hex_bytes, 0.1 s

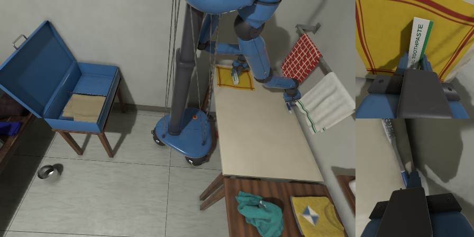R 937 912 838, 54 84 -2, 84 -54 -3, 0. L 554 904 1112, 0 100 0, -100 0 4, 34. Base. Camera 1215, 8 81 58, 99 -10 0

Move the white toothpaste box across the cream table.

8017F880E800800800FA77FF7FE807800800800B48800800800
